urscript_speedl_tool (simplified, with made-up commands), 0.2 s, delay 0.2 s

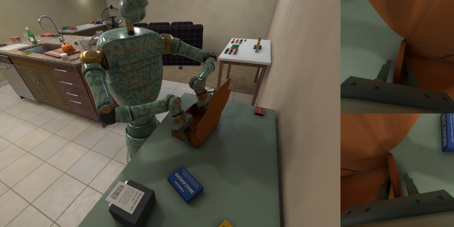R 70 602 576, 39 87 -30, -61 0 -79, 37. L 221 603 769, 42 86 -29, -61 4 -79, 36. Base. Camera 638, -3 60 80, 100 5 0

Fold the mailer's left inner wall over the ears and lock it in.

right: speedl(in_tool([0.015, 0.007, -0.162, 0.01, -0.18, -0.01]), a=5)
right: rq_move(171)
left: speedl(in_tool([0.011, -0.007, -0.161, 0.01, -0.18, 0.00]), a=5)
left: rq_move(172)
set_base([0.000, 0.000, 0.00])
